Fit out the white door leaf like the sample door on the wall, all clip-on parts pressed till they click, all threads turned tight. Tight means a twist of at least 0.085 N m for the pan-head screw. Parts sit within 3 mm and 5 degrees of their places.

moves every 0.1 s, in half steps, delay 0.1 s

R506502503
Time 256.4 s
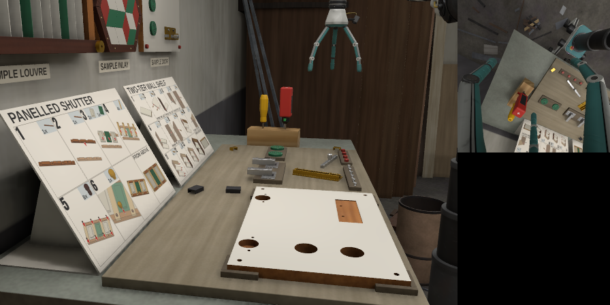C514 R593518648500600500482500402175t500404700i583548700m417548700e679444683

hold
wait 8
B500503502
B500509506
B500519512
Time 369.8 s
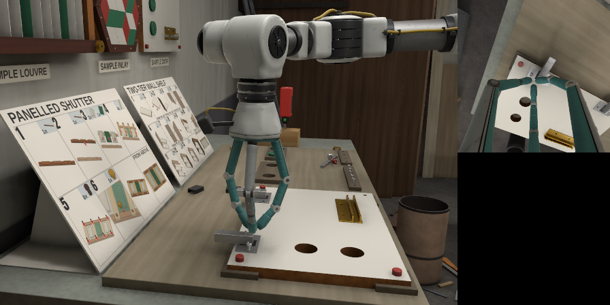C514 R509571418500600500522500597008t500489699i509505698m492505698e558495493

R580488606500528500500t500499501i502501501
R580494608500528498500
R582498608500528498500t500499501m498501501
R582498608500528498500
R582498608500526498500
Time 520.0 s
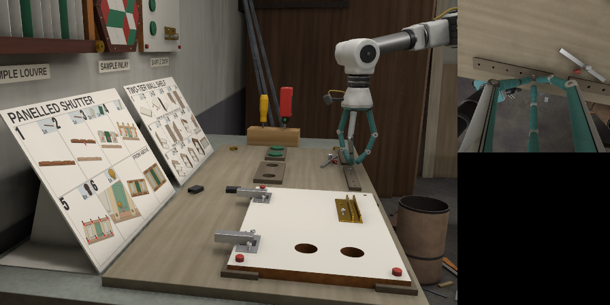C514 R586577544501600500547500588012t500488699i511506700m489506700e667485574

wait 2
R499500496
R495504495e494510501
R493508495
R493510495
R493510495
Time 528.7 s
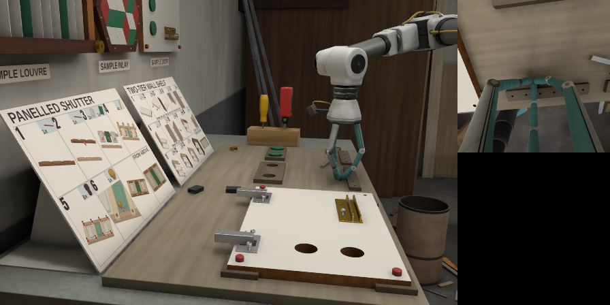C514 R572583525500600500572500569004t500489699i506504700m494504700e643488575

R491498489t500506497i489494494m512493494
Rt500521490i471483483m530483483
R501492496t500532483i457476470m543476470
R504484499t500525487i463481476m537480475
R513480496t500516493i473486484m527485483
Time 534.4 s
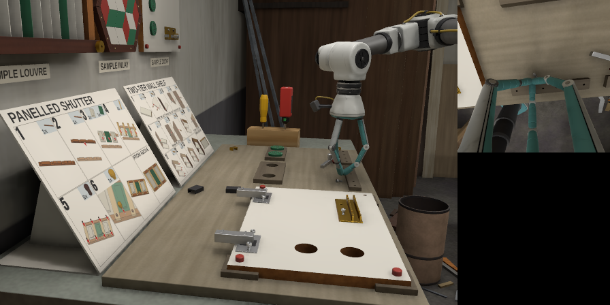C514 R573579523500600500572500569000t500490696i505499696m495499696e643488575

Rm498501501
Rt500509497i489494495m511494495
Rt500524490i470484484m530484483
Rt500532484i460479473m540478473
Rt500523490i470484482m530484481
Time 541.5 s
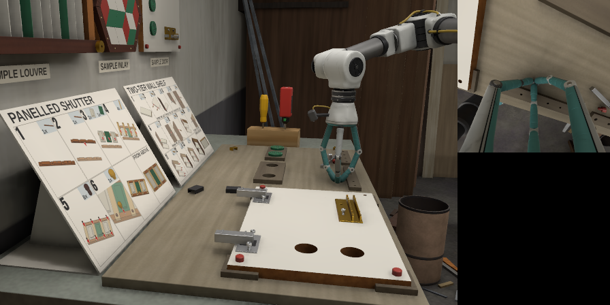C514 R570584524500600500532500595004t500492699i508505699m493504699e640487574

R504480501492500503500
R507474505479500507500m502500499
R513472510468500512500
R520474515458500514500e609490503
R526480516453500518500m501499499e615500498
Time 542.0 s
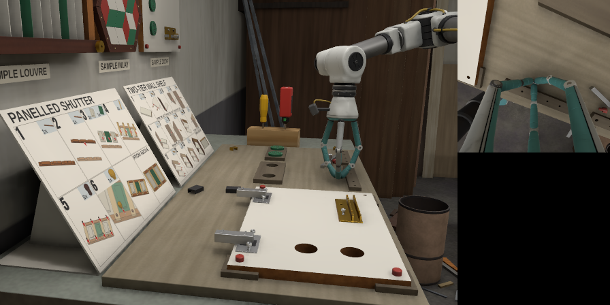C514 R571581525497599490532511594004t500492699i508504699m493505700e648485575

R530488516449500517500m501498499e612514493
R532494518447500519500
R532498518445500521500
R532502518443500520500
R530506516443500520500
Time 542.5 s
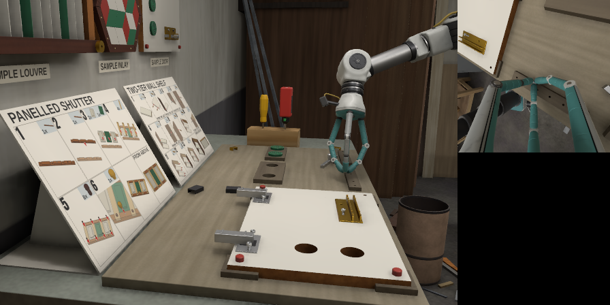C514 R576578526485588454528548583004t500492699i508504699m493505699e671488574

R526510516445500519500
R522512513445500519500
R518512513445500519500e518592484
R513514512449500519500e504596484
R509514509455500516500
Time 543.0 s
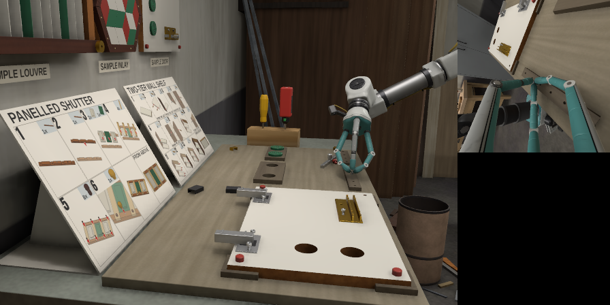C514 R581578528474559423519581555004t500492699i508504699m493505699e683503570

R505508505470500510500
hold
R500498498
hold
hold
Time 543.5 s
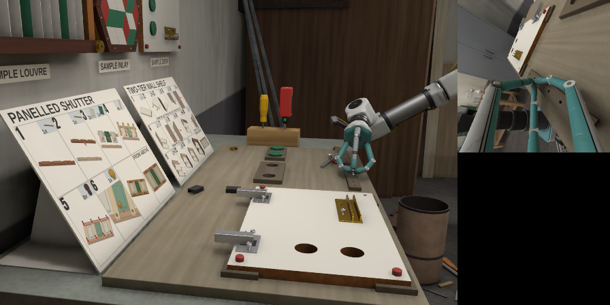C514 R582579529471539413512592537004t500492699i508504699m493505699e683514568

hold
hold
hold
R498500498
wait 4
R499500496
R497504495
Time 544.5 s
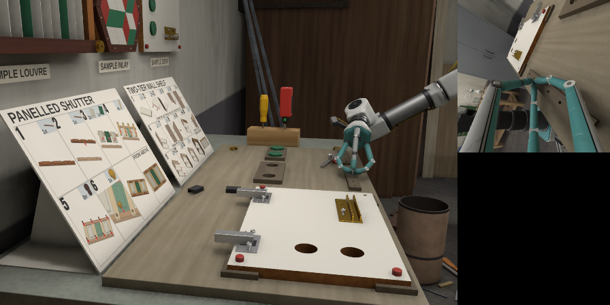C514 R581579529471539413512592537004t500492699i508504699m493505699e683514568

hold
R498504498
R500504498
R501504496
R501504496
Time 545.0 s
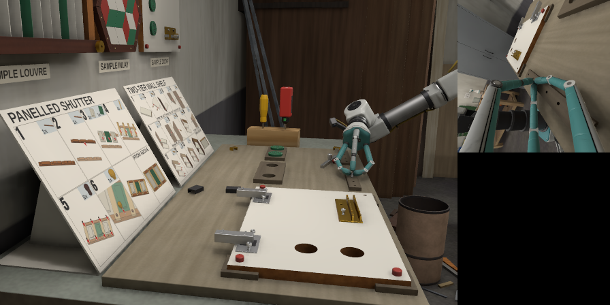C514 R581580529471539413512592537004t500492699i508504699m493505699e682515568

hold
R500502498
hold
hold
hold
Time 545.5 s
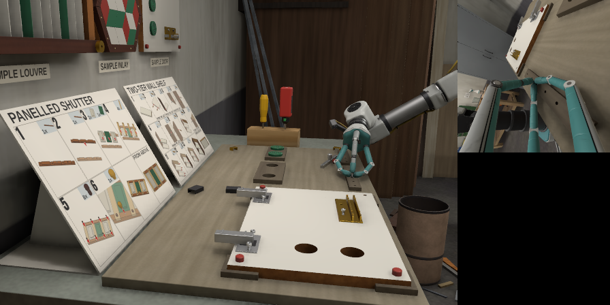C514 R581581528471539413512592537004t500492699i508504699m493505699e682515568

Rm501500500
Rt500501500i500499500
R500498498t500499500i501500500m499500500
Rt500498500i501501500m499501500
Rt500498500i502502500m498501500
Rt500497500i503502500m497502500
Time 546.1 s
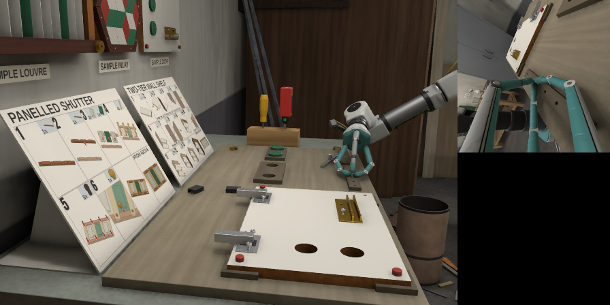C514 R581581528471539413512592537006t500491700i509504699m492505699e682515568

Rt500497500i503502500m496503500
Ri503502500m496503500
hold
hold
Rm498503501
hold
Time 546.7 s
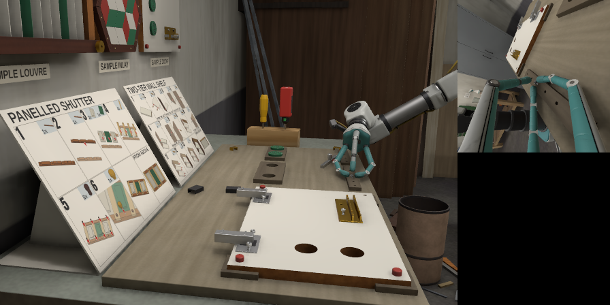C514 R581581528471539413512592537014t500487700i513507699m488506699e682515568

Ri501502501
R500498498
R500496498
hold
Rm499503501
R500492498
R500484498
R501466496i499499499m500501500
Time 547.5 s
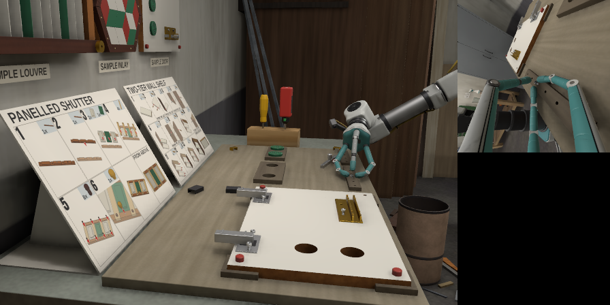C514 R581581529471539413512592537016t500487700i513508699m487508700e682515568

R501450496t500499500i499498500m501498500
R501432496i499499500
R501422496t500499500
R500422498t500499500
R500432498
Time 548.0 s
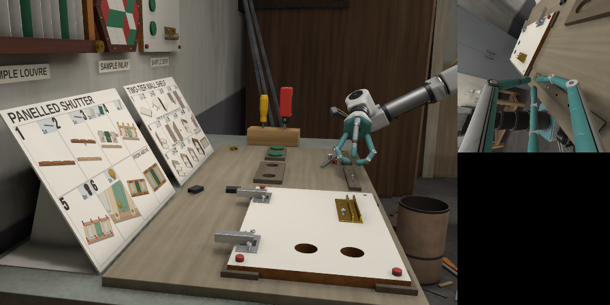C514 R581570528471540413513592538015t500486700i512507699m488508700e684510568

R500456498
R500478498
hold
hold
hold
R501498494
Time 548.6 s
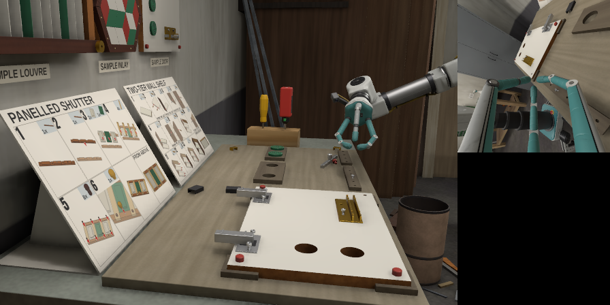C514 R581562529471539413513592537016t500485700i512507699m488507700e686507568

R502496488505496497500e487502504
R507494475512488487500e481494507
R512492459523480479500e468482514
R517492448535476468500e457468518
R523498447548474462500e444456523
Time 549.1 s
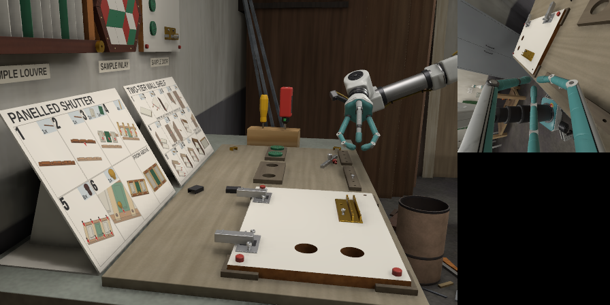C514 R583562524481548415516587546016t500485700i512507699m488507700e684506569

R525502453562474460500e432450523
R523510467574480462500e425448520
R513510482583488471500e423450518
R498510500585496481500e423452516
R483504510584502493500e420460511
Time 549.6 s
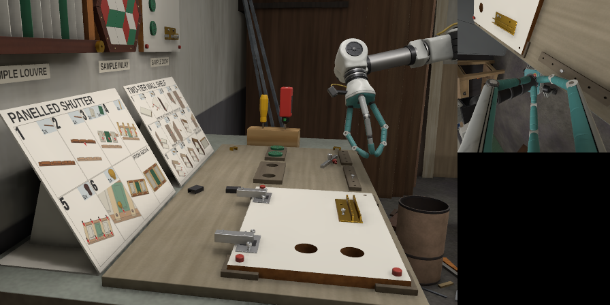C514 R589566519509585448526548583016t500485700i512507699m488507700e672495574

R469496518576508504500
R463490517565510513500
R464486515550510517500
R470488510534508515500
R483492506519504509500
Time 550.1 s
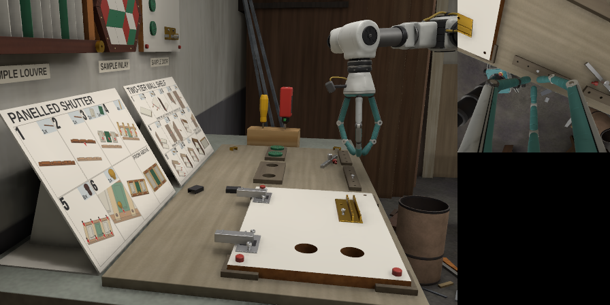C514 R582566526503600495531504595016t500485700i512507699m488507700e657489575

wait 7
R502496498
hold
hold
R506514499t500502499i498499499m503498499
R508530499500498500500t500508497i491495497m510494496
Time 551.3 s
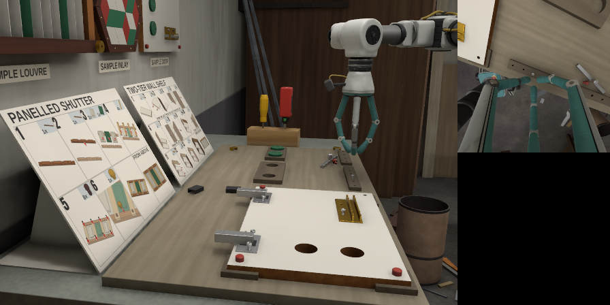C514 R580565527500600500532500595016t500485700i512507699m488507700e654488575

R510546499500496500500t500502500i498499500m503498499
R510552499500494500500t500506498i492495497m508495497
R510546499t500497502i504502502m495503502
R508534499
R506518499500498502500
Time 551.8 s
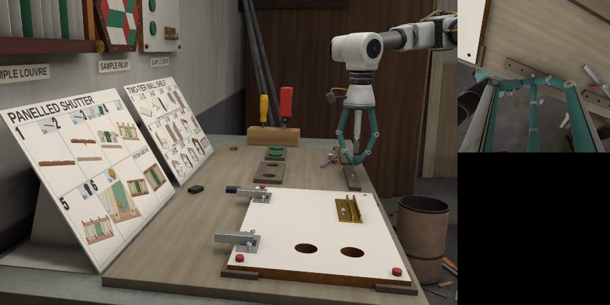C514 R582574527501600500529500596002t500491698i506503697m495503697e655488575

R504508499
hold
hold
hold
R499500496
R497502495
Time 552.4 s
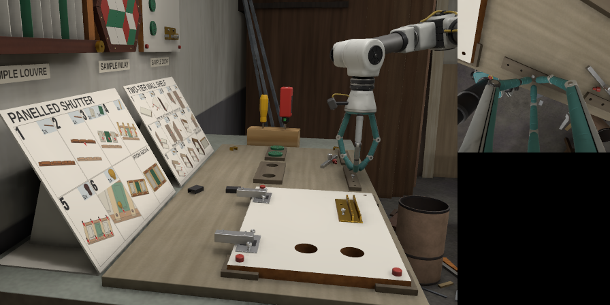C514 R583577527500600500528500596011t500488700i510506699m490506699e656487575

R495506495
R495508493
R495510493
R495510493
R497510495
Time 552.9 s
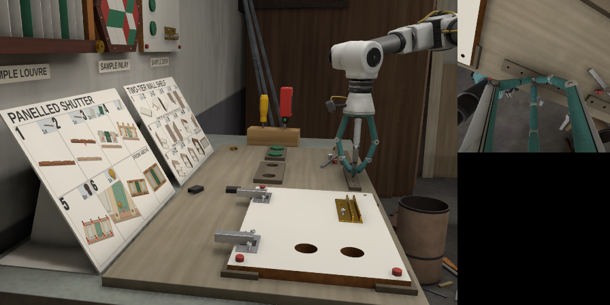C514 R581579526500600500528500596011t500488700i510506699m490506699e653488575

R498512498
R502512498
R502508498
R502504498
hold
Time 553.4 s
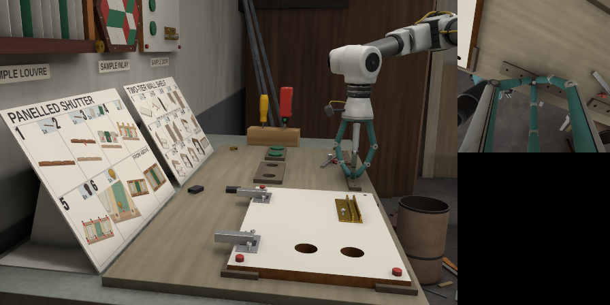C514 R581582526500600500528500596011t500488700i510506699m490506699e652488575

hold
Rt500499500
hold
Rt500503500i498499500m502499500
Rt500505500i496498500m504498500
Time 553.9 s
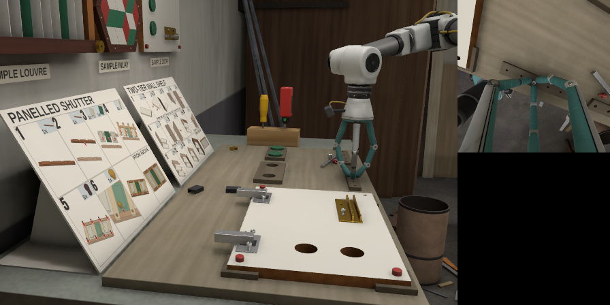C514 R581582526500600500528500596011t500488699i510506699m490506699e652488575

hold
Rt500505500i499500500m500500501
Rt500503498i495497498m504497498
Rm505497498
Rt500502499m504497498
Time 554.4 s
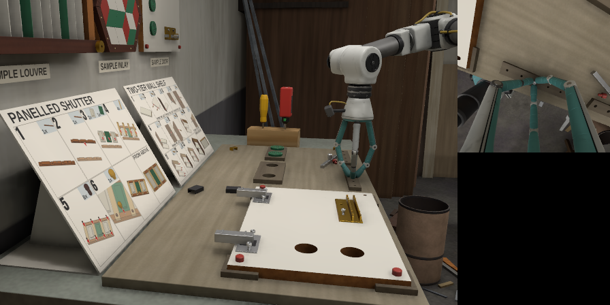C514 R581582526500600500528500596006t500492699i509505700m491505699e652488575

Ri496498498
hold
hold
R500498502
R497498506
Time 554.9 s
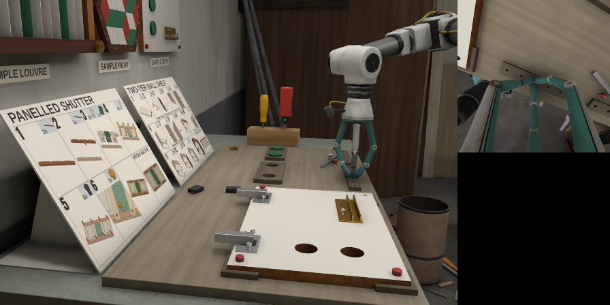C514 R581582526500600500528500596005t500492699i509505699m492505699e652488575

hold
R497498504i496498499m505499499
hold
hold
hold
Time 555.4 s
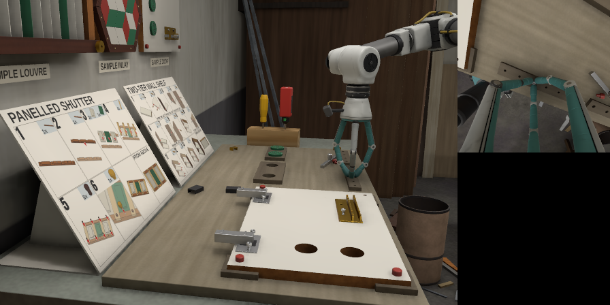C514 R580582527500600500528500596005t500492699i508505699m491505699e652488575

hold
R500496498
R502494498
R502492498
R503488496
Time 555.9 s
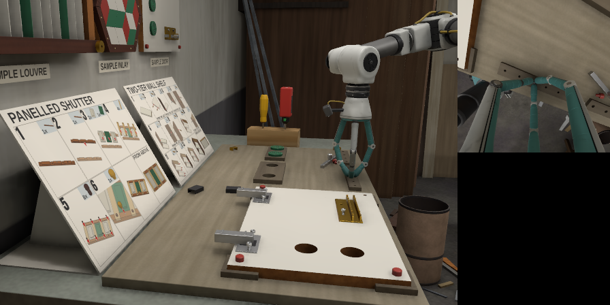C514 R580581527500600500528500596005t500492699i508505699m492505700e652488575

R503486496
R503484496
R502482498t500503499i496499499m504497498
R502480498i497498499
R502480498t500502499
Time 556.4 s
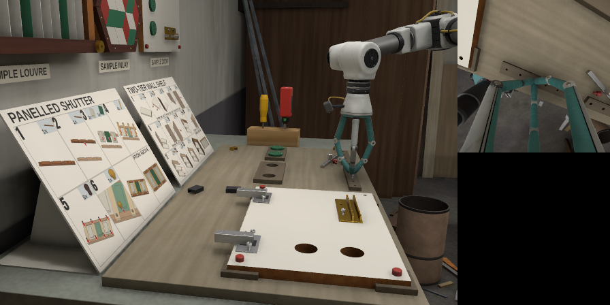C514 R580579527500600500528500596000t500494699i506504698m495504699e653487575

R503484496t500501501i500500501m499499501
Rt500503501i498499501m502498501
R500496498i497499501
Rt500502500i499500500m500499500
Rt500506498i494497498m505496498
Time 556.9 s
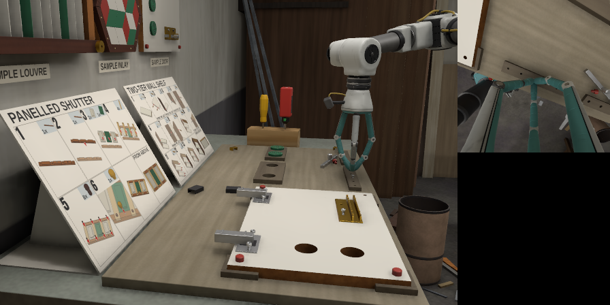C514 R580577527500600500528500596000t500495700i506504700m495504700e653487575

Ri494496497m506496497
hold
hold
R510498499500488500500
R518500500500480500500t500503498i497498498m503498498
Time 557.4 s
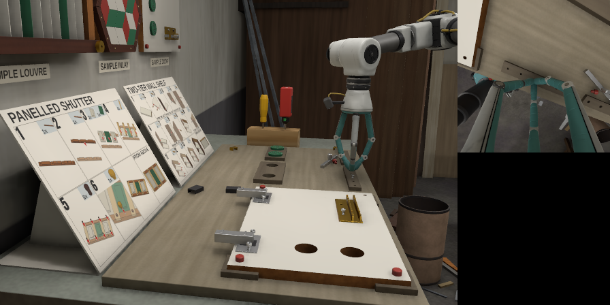C514 R580577527500600500528500596000t500495700i505503700m495504700e653487575

R518500500500480500500t500497499i502500499m498500499
R512500500t500493500i505502500m495502500
Rt500493500i505503500m495502500
hold
hold
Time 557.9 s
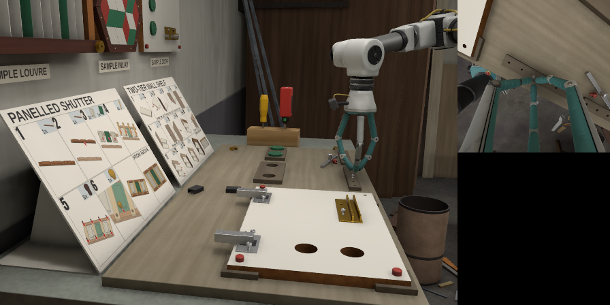C514 R582577528500600500518500598010t500488700i510506699m490506699e655486575

R502498498
R500502498
R498506498
R497510495
R495510495
R495510495
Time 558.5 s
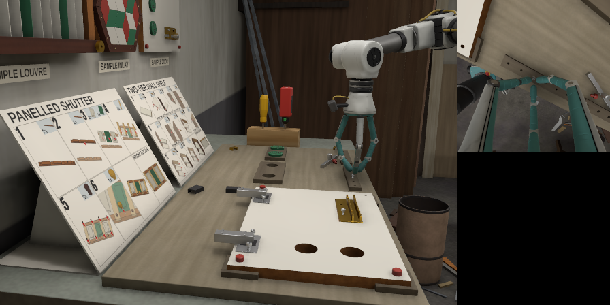C514 R582579527500600500518500598012t500487700i511506699m490506699e655486575

R497510495
R499510496
R500512498
R502510498
R502506498
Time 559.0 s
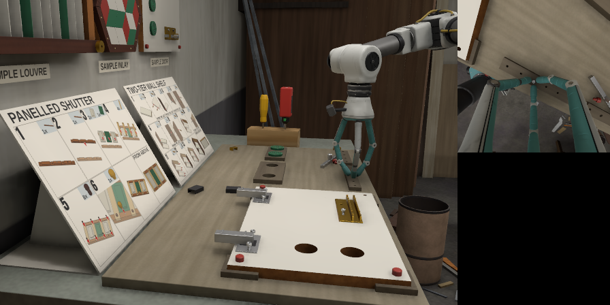C514 R581581527500600500518500598012t500487700i511506699m490506699e653487575

hold
R502498498
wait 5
Rt500504500i497498500m503498500
hold
Rt500505500i497498500m504498500
Rt500499500i501500500m504498500
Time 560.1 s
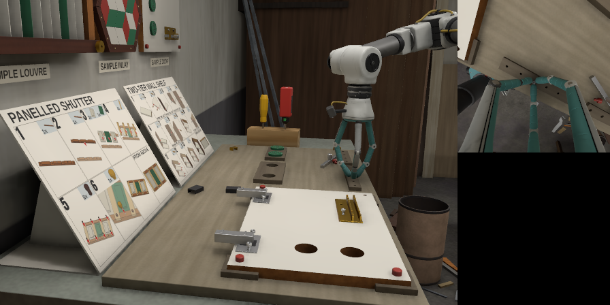C514 R581582527500600500518500598008t500490699i509506699m491505699e653487575

Rt500502499i497498499m503499499
Rt500503499
R500498498i495498499
Ri496498499m502498499
hold
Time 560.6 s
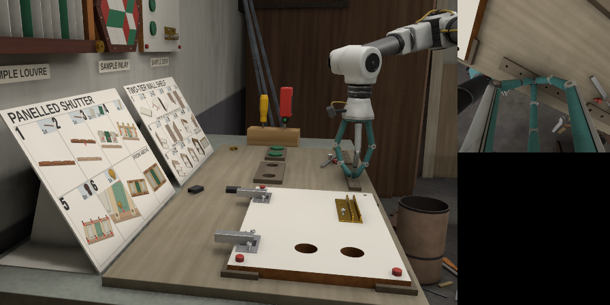C514 R581582527500600500518500598006t500491699i509505699m493505699e653487575

hold
R502504498
R502510498
R502512498
hold
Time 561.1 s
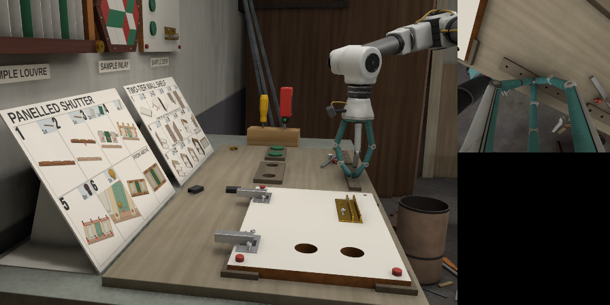C514 R581582527500600500518500598006t500491699i509506699m492504699e652487575

hold
hold
R502506500
R502502500
R502498498
R502494498
